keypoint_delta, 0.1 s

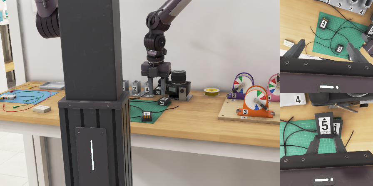R 57 419 1484, 3 99 10, 95 0 -32, 37. L -156 246 1538, 0 100 0, 99 0 -15, 110. Camera 1195, -1 27 96, 100 3 0

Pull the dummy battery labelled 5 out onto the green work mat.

R494498483506499493489499509 L500500500500500500500500500
